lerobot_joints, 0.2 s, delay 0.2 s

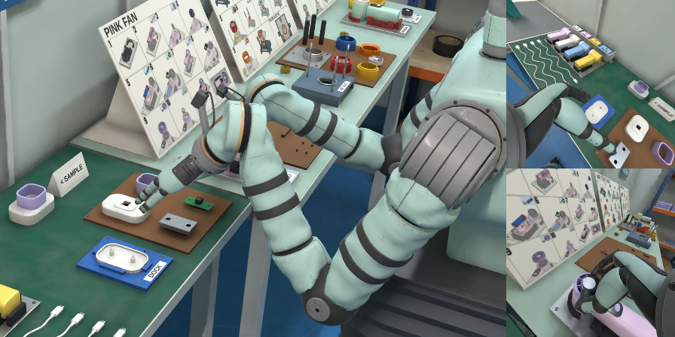R joints 28 6 -14 99 9 -116 143, 551 -214 72, 52 12 -85, 18 -98 -3, 18, tips 14 19 91, 14 60 91, 5 38 53. L joints 25 0 -2 128 45 -138 147, 486 178 174, 51 -56 -65, -36 -83 43, 81, tips 13 10 103, 18 -89 104, 3 -90 105. Torso joints 271. Base. Camera -34 1239 897, 29 -82 -50, -92 -38 10
{"right_j1.pos": 27.9, "right_j2.pos": 5.9, "right_j3.pos": -13.9, "right_j4.pos": 98.6, "right_j5.pos": 9.5, "right_j6.pos": -116.4, "right_j7.pos": 142.7, "right_grip.pos": 22, "right_thumb_x.pos": 14.0, "right_thumb_y.pos": 18.6, "right_thumb_z.pos": 90.6, "right_index_x.pos": 13.8, "right_index_y.pos": 60.1, "right_index_z.pos": 91.4, "right_middle_x.pos": 5.0, "right_middle_y.pos": 37.5, "right_middle_z.pos": 52.8, "left_j1.pos": 24.8, "left_j2.pos": 0.4, "left_j3.pos": -1.5, "left_j4.pos": 127.7, "left_j5.pos": 45.2, "left_j6.pos": -138.1, "left_j7.pos": 147.3, "left_grip.pos": 100, "left_thumb_x.pos": 12.7, "left_thumb_y.pos": 10.3, "left_thumb_z.pos": 103.3, "left_index_x.pos": 17.8, "left_index_y.pos": -89.1, "left_index_z.pos": 104.3, "left_middle_x.pos": 3.4, "left_middle_y.pos": -89.6, "left_middle_z.pos": 105.2, "t1.pos": 270.7, "forward.pos": 0.0, "left.pos": 0.0, "turn_left.pos": 0.0}

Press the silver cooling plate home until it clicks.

{"right_j1.pos": 28.3, "right_j2.pos": 5.4, "right_j3.pos": -13.2, "right_j4.pos": 99.5, "right_j5.pos": 9.7, "right_j6.pos": -117.6, "right_j7.pos": 142.1, "right_grip.pos": 22, "right_thumb_x.pos": 13.3, "right_thumb_y.pos": 18.8, "right_thumb_z.pos": 90.6, "right_index_x.pos": 13.8, "right_index_y.pos": 59.5, "right_index_z.pos": 91.5, "right_middle_x.pos": 5.0, "right_middle_y.pos": 37.5, "right_middle_z.pos": 57.8, "left_j1.pos": 24.8, "left_j2.pos": 0.4, "left_j3.pos": -1.5, "left_j4.pos": 127.7, "left_j5.pos": 45.2, "left_j6.pos": -138.1, "left_j7.pos": 147.3, "left_grip.pos": 100, "left_thumb_x.pos": 12.7, "left_thumb_y.pos": 10.3, "left_thumb_z.pos": 103.3, "left_index_x.pos": 17.8, "left_index_y.pos": -89.1, "left_index_z.pos": 104.3, "left_middle_x.pos": 3.4, "left_middle_y.pos": -89.6, "left_middle_z.pos": 105.2, "t1.pos": 270.7, "forward.pos": 0.0, "left.pos": 0.1, "turn_left.pos": 0.0}
